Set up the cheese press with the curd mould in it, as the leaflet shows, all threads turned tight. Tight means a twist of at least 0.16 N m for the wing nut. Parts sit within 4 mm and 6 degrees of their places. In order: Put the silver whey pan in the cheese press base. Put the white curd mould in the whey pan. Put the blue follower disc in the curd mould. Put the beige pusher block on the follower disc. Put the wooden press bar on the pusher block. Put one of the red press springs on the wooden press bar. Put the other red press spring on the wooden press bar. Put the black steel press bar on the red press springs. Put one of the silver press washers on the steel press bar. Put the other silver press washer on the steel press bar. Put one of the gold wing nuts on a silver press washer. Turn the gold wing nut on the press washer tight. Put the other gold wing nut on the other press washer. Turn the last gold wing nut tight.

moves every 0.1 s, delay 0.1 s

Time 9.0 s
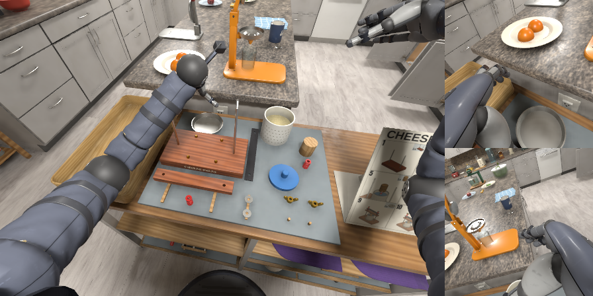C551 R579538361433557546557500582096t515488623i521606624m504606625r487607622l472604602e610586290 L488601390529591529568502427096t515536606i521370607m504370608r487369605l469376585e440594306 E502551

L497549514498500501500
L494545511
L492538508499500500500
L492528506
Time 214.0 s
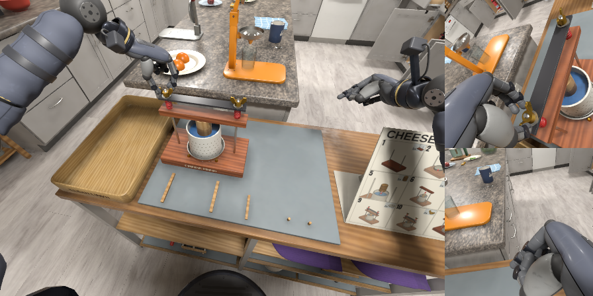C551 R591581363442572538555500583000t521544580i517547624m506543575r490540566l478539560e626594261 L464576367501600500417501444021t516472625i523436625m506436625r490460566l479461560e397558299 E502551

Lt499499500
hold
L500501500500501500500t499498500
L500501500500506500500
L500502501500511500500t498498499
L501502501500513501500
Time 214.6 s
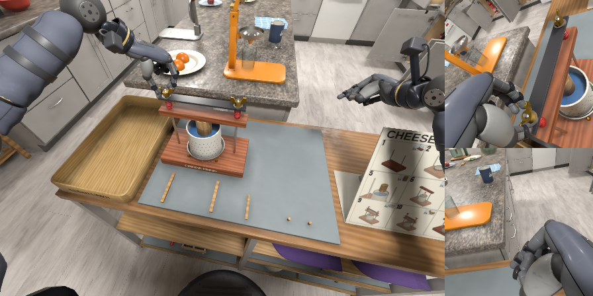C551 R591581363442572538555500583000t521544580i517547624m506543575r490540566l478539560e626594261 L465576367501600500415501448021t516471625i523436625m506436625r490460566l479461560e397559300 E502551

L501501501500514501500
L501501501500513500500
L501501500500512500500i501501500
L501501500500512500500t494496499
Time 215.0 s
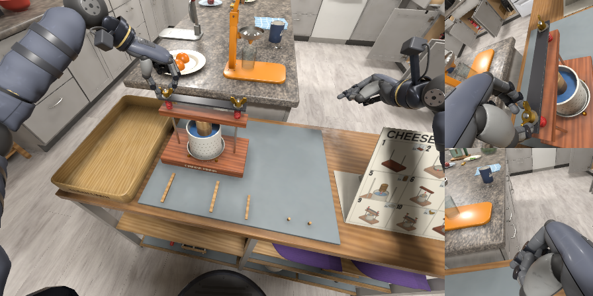C551 R591581363442572538555500583000t521544580i517547624m506543575r490540566l478539560e626594261 L465577368500600500406500465023t519473625i523435625m506436625r490460566l479461560e400559302 E502551

L501501500499512500500t492495499i502502500
Lt490495499i502503500
L501501498500503500500t489494499
Lt488494499
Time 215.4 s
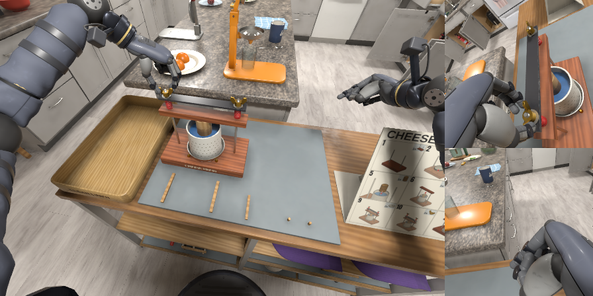C551 R591581363442572538555500583000t521544580i517547624m506543575r490540566l478539560e626594261 L465576368500600500402500478023t522473625i523434626m506436625r490460566l479461560e403559304 E502551

Lt486493498i502504499
L501502498500501500500t485493498
L500502498500494500500t484492497
L499501498499486500500t483492497i503505500
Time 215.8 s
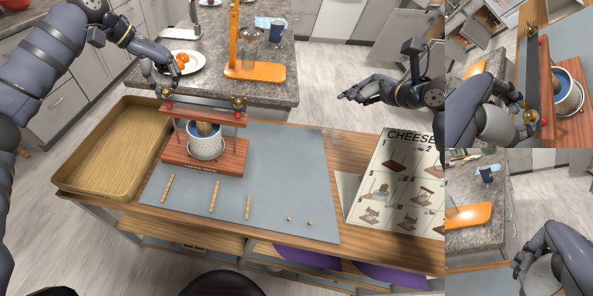C551 R591581363442572538555500583000t521544580i517547624m506543575r490540566l478539560e626594261 L465576368501600501403501478023t522473625i523434626m506436625r490460566l479461560e403559303 E502551

L499501498499483500500t483491496i502505499
L500501499500482500500t484492496
L500498499500482500500t485492496i501506498e490494493
L499494500500483500500
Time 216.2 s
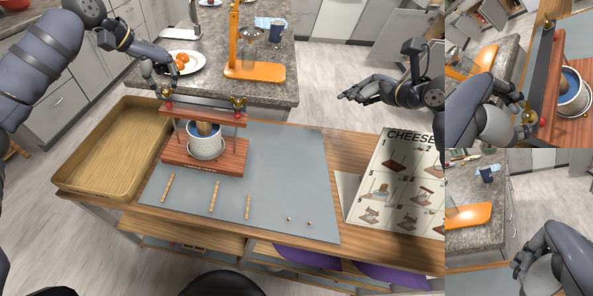C551 R591581363442572538555500583000t521544580i517547624m506543575r490540566l478539560e626594261 L465577367500600500412500453021t515472624i524435626m506436625r490460566l479461560e399559300 E502551

L499489500500487500500t489492497
L500483500501491500500
L505481500t494492498
L513484498500499500500t501496499i499501499
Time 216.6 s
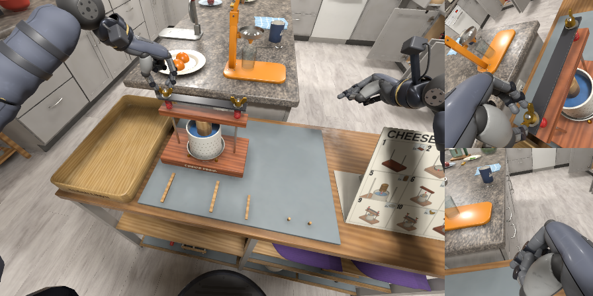C551 R591581363442572538555500583000t521544580i517547624m506543575r490540566l478539560e626594261 L464573367500600500424500435017t506469623i526438625m506436625r490460566l479461560e396556299 E502551

L525492495t510504502i498497501
L535498493t510506502i499496501
L527500495t508505502i499497501
L510499498t504503501
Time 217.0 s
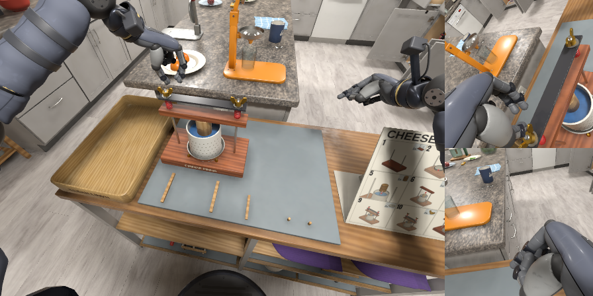C551 R591581363442572538555500583000t521544580i517547624m506543575r490540566l478539560e626594261 L474569365500600500424500435016t511468623i524437625m506436625r490460566l479461560e401554303 E502551

hold
hold
L511499497
L524499494
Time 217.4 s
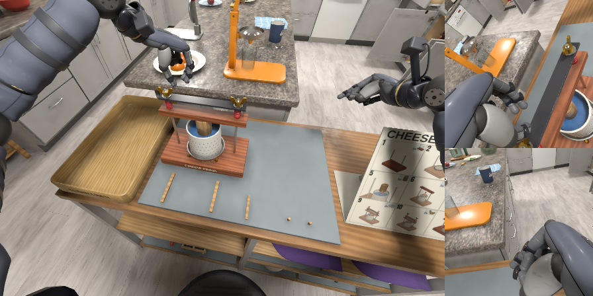C551 R591581363442572538555500583000t521544580i517547624m506543575r490540566l478539560e626594261 L477568365500600500424500435020t515470624i524436625m506436625r490460566l479461560e403554304 E502551

L536499491
L542499489500499500500
L546500488
L548500489500499500500
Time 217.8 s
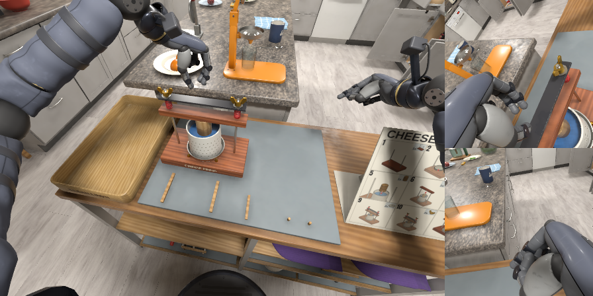C551 R591581363442572538555500583000t521544580i517547624m506543575r490540566l478539560e626594261 L491568361500600500425500434020t515470624i524436625m506436625r490460566l479461560e410553308 E502551

L547501490
L541503492500499500500e528493511
L528508494
L515510497
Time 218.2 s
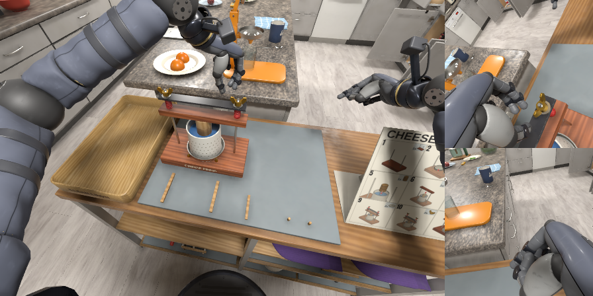C551 R591581363442572538555500583000t521544580i517547624m506543575r490540566l478539560e625594261 L511569357500600500426500433020t515470624i524436625m506436625r490460566l479461560e423551314 E502551

L506508499
hold
hold
hold
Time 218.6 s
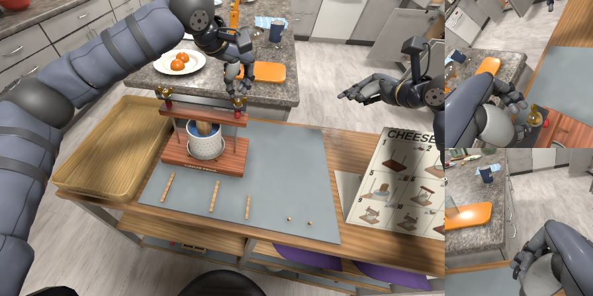C551 R591581363442572538555500583000t521544580i517547624m506543575r490540566l478539560e626594261 L515572356500600500426500433020t515470624i524436625m506436625r490460566l479461560e426552315 E502551

L500504499
L499508500500501500500
L499509500
L500508500500502500500
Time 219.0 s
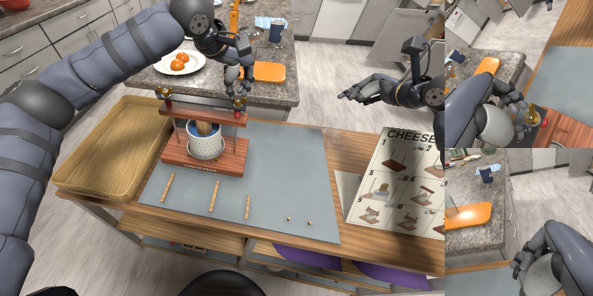C551 R591581363442572538555500583000t521544580i517547624m506543575r490540566l478539560e626594261 L515573356500600500425500434020t515470624i524436625m506436625r490460566l479461560e426553315 E502551

L500506500500504500500
L500504500500506500500
L500502500500508500500
L500501500500509500500
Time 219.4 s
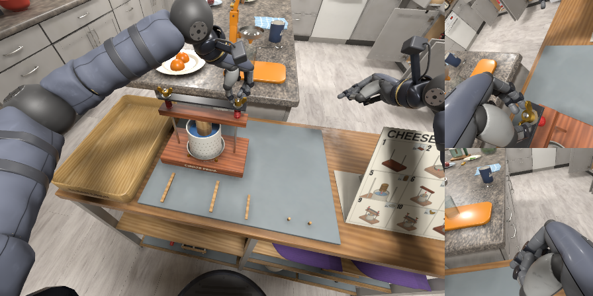C551 R591581363442572538555500583000t521544580i517547624m506543575r490540566l478539560e626594261 L515576356500600500422500438020t515471624i524436625m506436625r490460566l479461560e425555315 E502551

L500501500500510500500
L500501500500511500500t499500500
L501500500500513500500
L501500500500514500500
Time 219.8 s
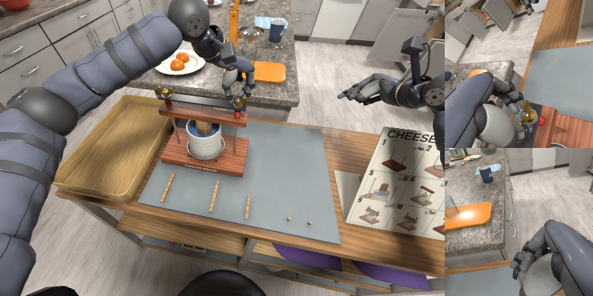C551 R591581363442572538555500583000t521544580i517547624m506543575r490540566l478539560e626594261 L515576356500600500413500450021t517471625i523435625m506436625r490460566l479461560e426556315 E502551

L501501500500513500500t497499500
L501501499500512500500t495498499
L500501499500512500500t493497499i501502500
L500501499500511500500t492496499
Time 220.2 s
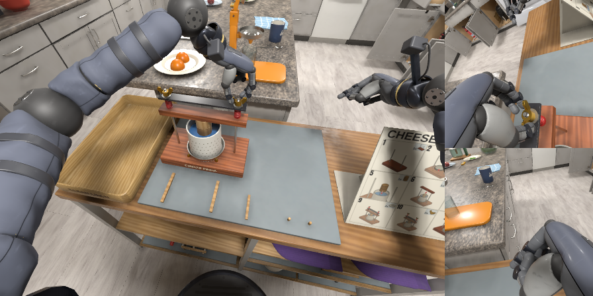C551 R591581363442572538555500583000t521544580i517547624m506543575r490540566l478539560e626594261 L516576356500600500405500468023t520473625i523434626m506436625r490460566l479461560e428557315 E502551

L501501498500507500500t490496499
Lt492495499i501504499m500501500
Lt493490497i501506498m500503499r500500497l500500498
Ll500500497
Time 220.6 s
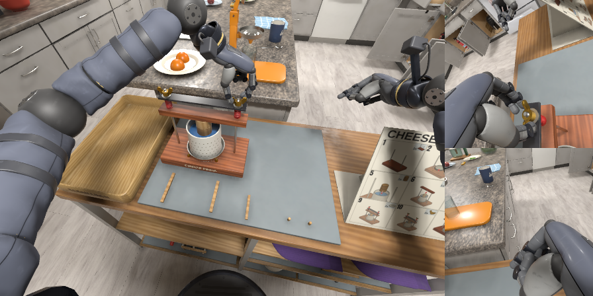C551 R591581363442572538555500583000t521544580i517547624m506543575r490540566l478539560e626594261 L516576357500600500403500476023t522473625i522434626m506436625r490460566l479461560e429557316 E502551

L500501498500501500500t493492498i501505499m500501500r500500498l501500498
L500500498500494500500t493500500i501498500m500494501l501500500
L500500497499486500500t492514501i502486501m500482502r500500502l500500502
L500500498499482500500t493523500i502480500m500475501
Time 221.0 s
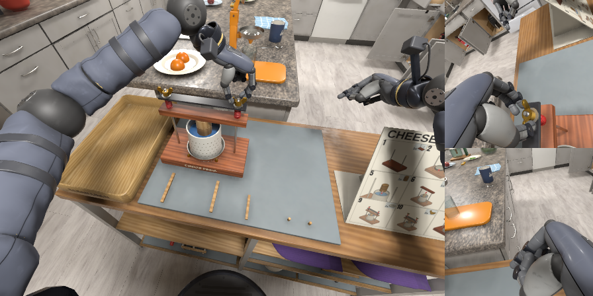C551 R591581363442572538555500583000t521544580i517547624m506543575r490540566l478539560e626594261 L516576357500600500404500472022t522472624i522434626m506437624r490460564l479461557e428557315 E502551

L500499499500482500500t495524499i501478499m500479500r500500502
L499496500501483500500t498514499l500500501e495492499
L499493500500485500500i500495499e498490500
L499488499500489500500t500501500e501489501
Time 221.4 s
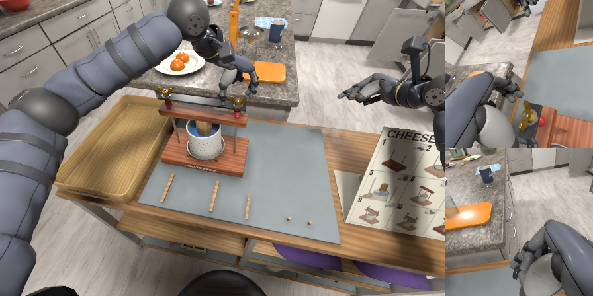C551 R591581363442572538555500583000t521544580i517547624m506543575r490540566l478539560e626594261 L515576356500600500415500448069t515495624i524411625m506411625r490460566l479461559e426556315 E502551

L500485499500492500500e502490501
L499480498499495499500t501499500e502490501
L497476494498496497500t500499500e497490500
L493473484496494494500e488491496
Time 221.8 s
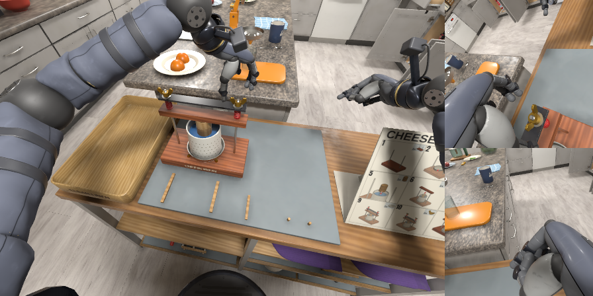C551 R591581363442572538555500583000t521544580i517547624m506543575r490540566l478539560e626594261 L515570356501600499422500437071t515496624i524410625m506410625r490460566l479461560e426552315 E502551

L488471473494492491500
L484470466493490489500
L482469464492489488500
L482470463492489488500
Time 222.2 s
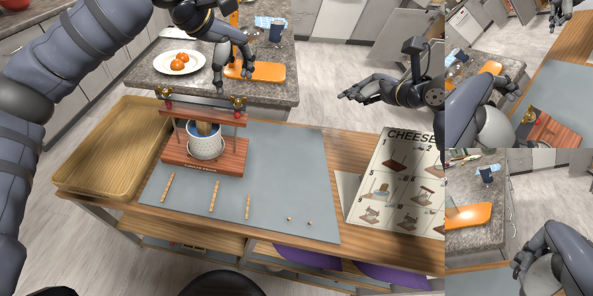C551 R591581363442572538555500583000t521544580i517547624m506543575r490540566l478539560e626594261 L511557345514599493431505428071t515496624i524410625m506410625r490460566l479461560e418548313 E502551

L482471463492489488500
L482470464492489488500
L482469465492489488500
L481469465492489488500
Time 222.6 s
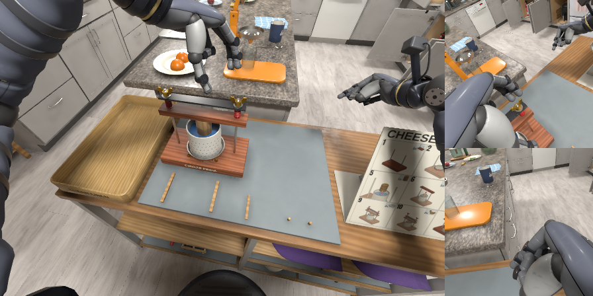C551 R591581363442572538555500583000t521544580i517547624m506543575r490540566l478539560e626594261 L504543329534593486446507416071t515496624i524410625m506410625r490460566l479461560e408546307 E502551

L481469466492490488500e477489483
L481468467492490488500
L481467467492489489500
L482469469492490489500
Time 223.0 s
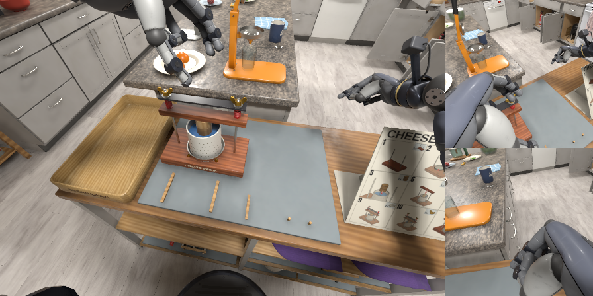C551 R591581363442572538555500583000t521544580i517547624m506543575r490540566l478539560e626594261 L497529314553583483462506408071t515496624i524410625m506410625r490460566l479461560e398542300 E502551

L485473472493492490500
L490481477494494493500
L494488483496495495500
L497495491
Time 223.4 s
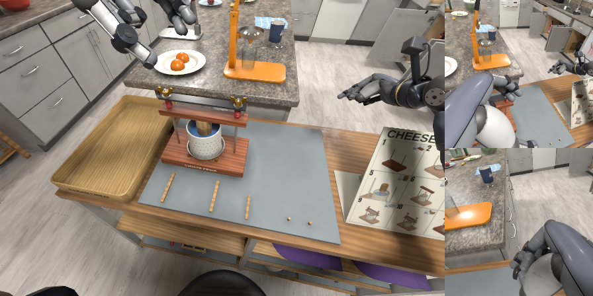C551 R591581363442572538555500583000t521544580i517547624m506543575r490540566l478539560e626594261 L491517301567572484475501403071t515496624i524410625m506410625r490460566l479461560e392537294 E502551

hold
hold
hold
hold
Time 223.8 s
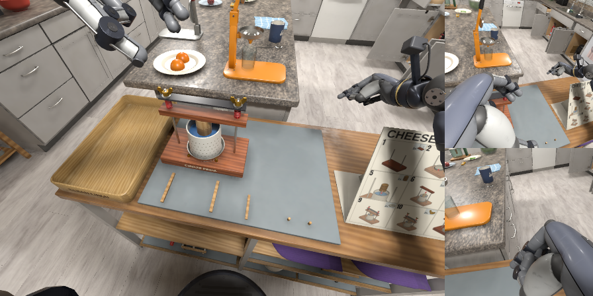C551 R591581363442572538555500583000t521544580i517547624m506543575r490540566l478539560e626594261 L490516299569571484477500403071t515496624i524410625m506410625r490460566l479461560e391536292 E502551

hold
hold
L500499500
hold
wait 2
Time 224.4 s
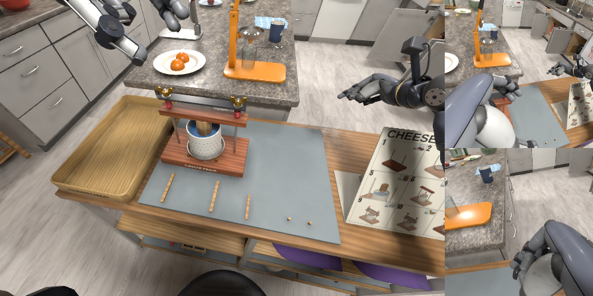C551 R591581363442572538555500583000t521544580i517547624m506543575r490540566l478539560e626594261 L490516299569571484477500403071t515496624i524410625m506410625r490460566l479461560e391536293 E502551

hold
hold
hold
hold
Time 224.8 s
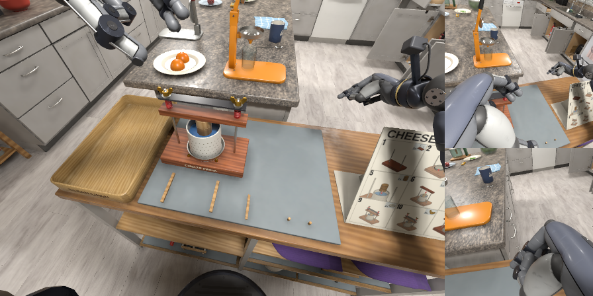C551 R591581363442572538555500583000t521544580i517547624m506543575r490540566l478539560e626594261 L490516299569571484477500403071t515496624i524410625m506410625r490460566l479461560e391536293 E502551

hold
hold
hold
hold
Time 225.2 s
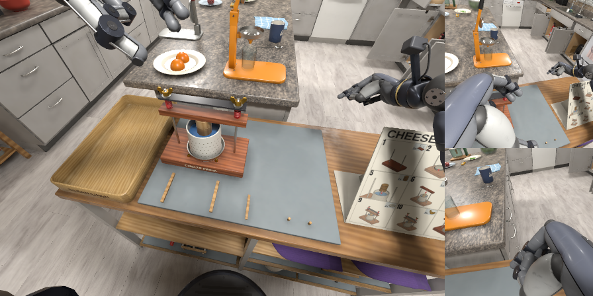C551 R591581363442572538555500583000t521544580i517547624m506543575r490540566l478539560e626594261 L490516299569571484477500403071t515496624i524410625m506410625r490460566l479461560e391536293 E502551

done
